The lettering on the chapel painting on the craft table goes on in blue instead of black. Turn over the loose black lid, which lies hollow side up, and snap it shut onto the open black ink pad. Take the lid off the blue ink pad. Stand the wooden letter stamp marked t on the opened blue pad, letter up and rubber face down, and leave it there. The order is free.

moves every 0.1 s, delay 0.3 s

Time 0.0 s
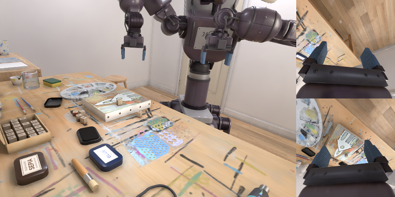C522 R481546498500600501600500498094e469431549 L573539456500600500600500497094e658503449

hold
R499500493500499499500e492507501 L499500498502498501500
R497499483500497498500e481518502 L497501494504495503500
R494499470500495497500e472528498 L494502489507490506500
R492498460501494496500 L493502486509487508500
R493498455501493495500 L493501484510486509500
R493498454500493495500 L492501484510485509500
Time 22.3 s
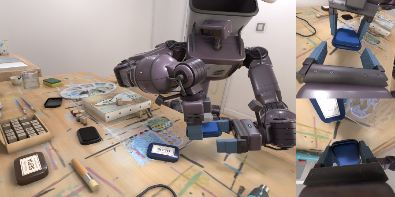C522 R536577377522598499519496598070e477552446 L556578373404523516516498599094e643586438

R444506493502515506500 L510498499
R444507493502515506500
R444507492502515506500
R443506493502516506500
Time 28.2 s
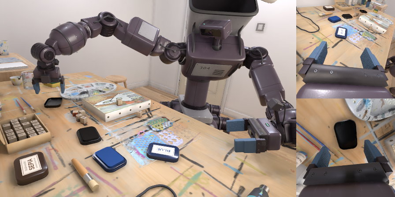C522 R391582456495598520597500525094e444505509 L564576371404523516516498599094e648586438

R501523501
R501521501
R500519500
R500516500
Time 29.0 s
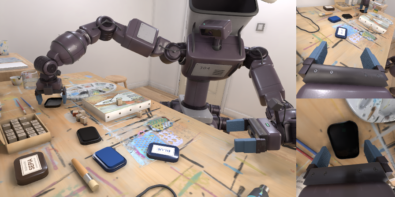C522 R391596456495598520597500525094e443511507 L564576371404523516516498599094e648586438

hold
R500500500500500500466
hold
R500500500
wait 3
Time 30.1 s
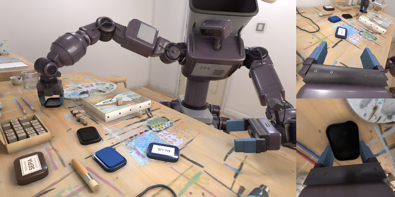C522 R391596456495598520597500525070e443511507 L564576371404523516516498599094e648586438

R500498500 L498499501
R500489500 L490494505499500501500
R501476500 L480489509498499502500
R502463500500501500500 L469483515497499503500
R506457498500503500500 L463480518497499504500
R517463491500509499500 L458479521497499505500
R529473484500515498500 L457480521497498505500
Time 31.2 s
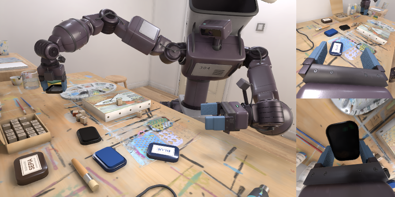C522 R401576451499598521600499507070e446502510 L540564383402516512513505599094e636588440

R539494479500520497500 L463491521498499504500
R539494479500520498500 L472493517
R539494478500520498500 L484496510499499501500
R538494478500520498500 L494499503
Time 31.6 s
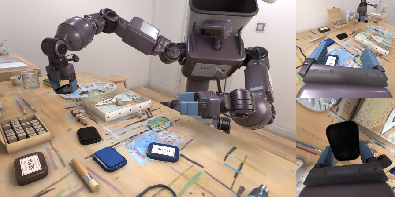C522 R417573443508598520598496479070e446502509 L524559392401510510511509599094e627588442

R539494478500520497500
R539493478500520498500
R539494479500521498500
R538493479500521498500
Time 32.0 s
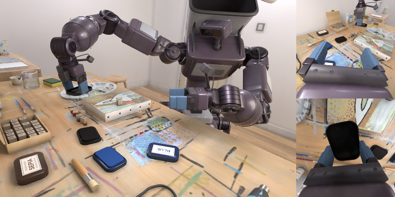C522 R432571434515597517588495453070e445504508 L519558394401510509510510599094e624588443

R538494478499520497500
R538494478499520497500
R539494478500520498500
R538493478500520498500
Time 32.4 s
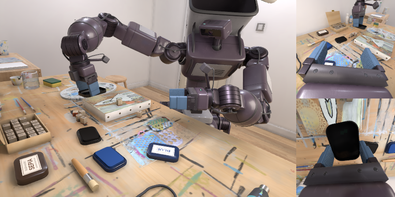C522 R450568424522597510569492428070e444508505 L519558394401510509510510599094e624588443

R538494478500520498500
R538494478500520498500
R538494478500520498500e500522481
R538493477500520498500e502521481
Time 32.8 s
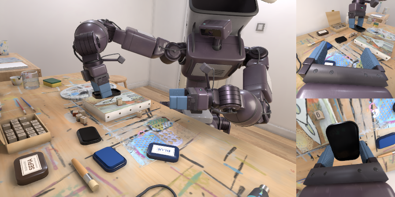C522 R463566416526596505549491413070e443516500 L519558394401510509510510599094e624588443

R538493477499520498500e503523479
R538494478500521498500e505524476
R538495478500521497500
R537492479500520498500
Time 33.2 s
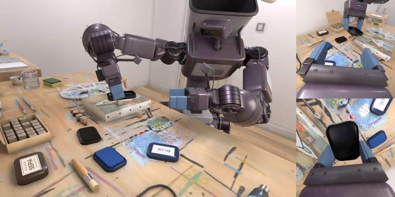C522 R480563406528596496520490403070e443525492 L519558395401509509510510599094e624588443

R532494482500517498500
R525497485500513499500
R514499491500507499500
hold
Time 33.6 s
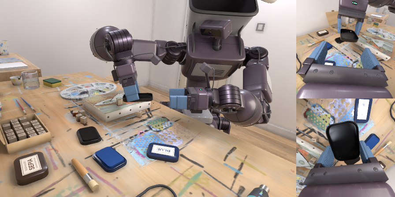C522 R493561399529595489496490401070e446533482 L519558395401509509510511599094e624588443

hold
R500501500500500500500
R500500500
hold
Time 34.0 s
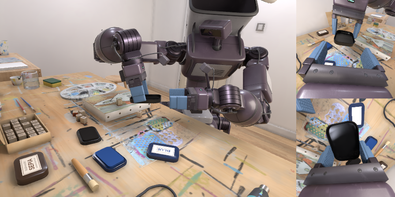C522 R496560396529595487490490401070e448535479 L519558394401510509510510599094e624588443

hold
R499500501
hold
hold
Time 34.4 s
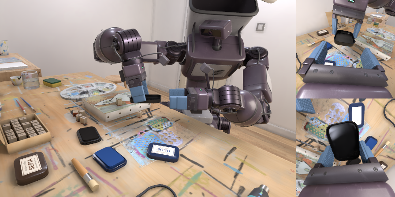C522 R496560396529595487490490401070e448535479 L519558394401510509510510599094e624588443

hold
hold
L493501500
L487501500
L480501500
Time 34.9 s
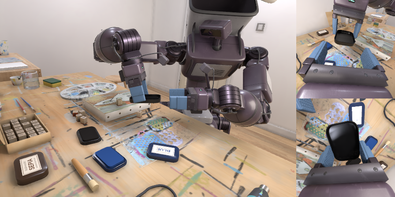C522 R496560397529595487490490401070e447535480 L519558394401510509510510599094e624588443

L479502500500500499500
L478502501
L479502502
L483501502
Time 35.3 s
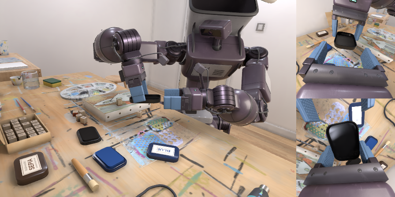C522 R496560397529595487490490401070e448535479 L513559394401510509510510599094e619585443

L487502501500500500500
L493501500
hold
L500500500
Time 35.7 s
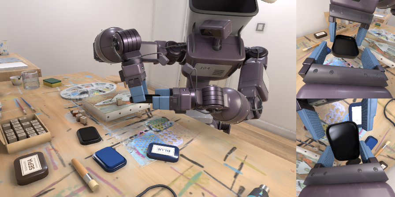C522 R496560397529595487490490401070e448535479 L506559395401510510511510599094e613582444

hold
hold
L500500500500500500466
hold
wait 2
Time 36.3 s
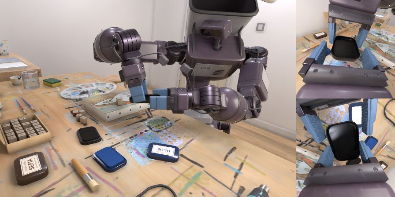C522 R496560397529595487490490401070e447535480 L505559395401510510511510599094e613582444

hold
hold
hold
hold
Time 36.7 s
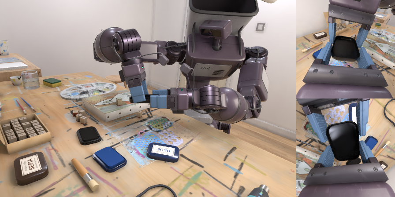C522 R496560397529595487490490401070e448535479 L505559395401510510511510599070e613582444

hold
hold
R500500500500500500524
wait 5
L500500500488501501500
L500500500468503503500
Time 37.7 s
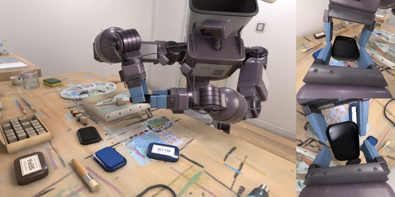C522 R496560397529595487490490401094e448535479 L505560395401510510511510599070e613582444

L500500500451505505500
L501500500445506506500
L500500500444506506500
L500500500444505505500e503498498
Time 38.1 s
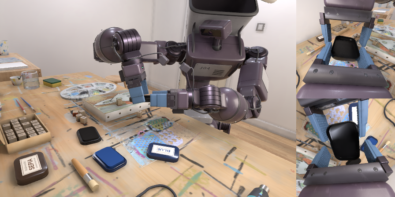C522 R496560397529595487490490401094e448535479 L505560395401510509513537592070e613582444

L500500500444505505500
L501499500444506505500
R500500500500500502500 L500501500444506506500
R500501499500501505500 L499500500444506506500
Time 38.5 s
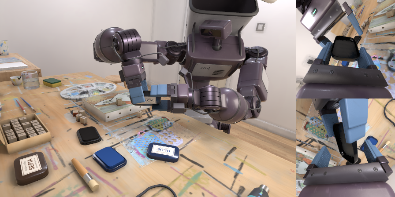C522 R496560397529595487490490401094e448535480 L505559395401510509513595529070e613581444

R501501500501501508500 L500500500444505506500
R501502500501502511500 L500499500444505505500
R501502500501501512500 L500500500444505505500e503499498
R501501499501501511500 L500500500444506505500
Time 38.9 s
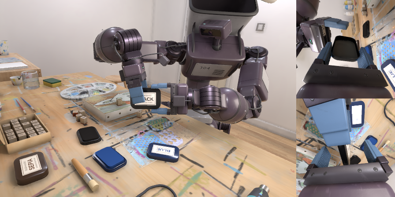C522 R496560397523597488490490401094e448535478 L505559395401510510504588453070e613582444

R501500499501501508500 L500500500444506506500
L500500500444506506500
L500500500455504504500
L500500500476502502500
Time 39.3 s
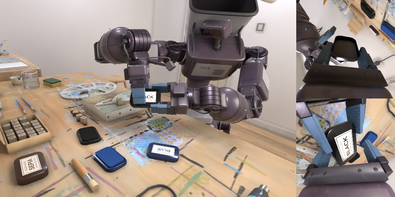C522 R497561396510599489490490401094e450536474 L505559395401510510495539408070e613581443

hold
hold
hold
hold
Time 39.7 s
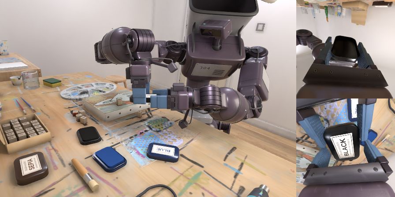C522 R497561396508599489489490401094e450536474 L505559395401510510489489401070e613581444

L500500500
R500501500
R500502500
hold
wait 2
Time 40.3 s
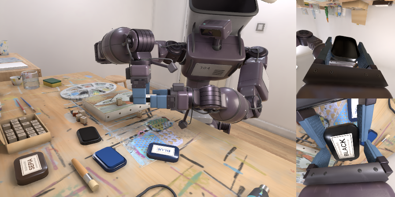C522 R497561396508599489489490401094e450536474 L505559395401510510489490401070e613581444

R500498501
R499497501500500500466
R499497501
hold
hold
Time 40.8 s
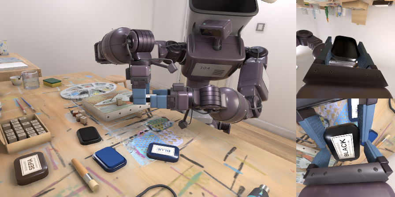C522 R497561397508599489489490401094e450536474 L505559395401510510489490401070e613581444

hold
hold
hold
hold
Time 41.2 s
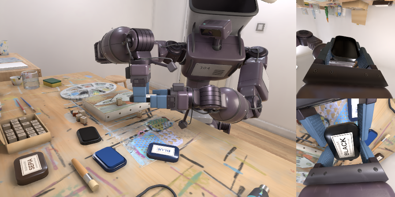C522 R496561397508599489489490401070e450535474 L505559395401510510489490401070e613581444

hold
hold
L500500500500500500524
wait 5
R496499501 L505500499
R490498501 L512499499
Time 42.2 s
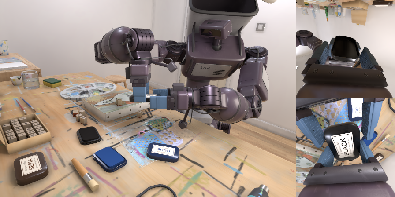C522 R496561397508599489489490401070e450535474 L505559395401510510489490401094e613581444

R481500502501503500500 L521498497
R473503502502508500500 L528497497
R468507502502513500500 L530497497e525509495
R468509501502517500500 L526498498e523507496
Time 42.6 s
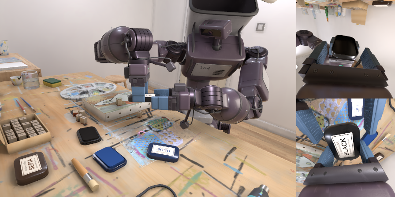C522 R494560397508599489489490401070e449534476 L508559395401510510489490401094e616583443

R469511501503519501500 L517497499
R470511501503520501500 L508499499
R470512501503520501500
R470511500503520500500
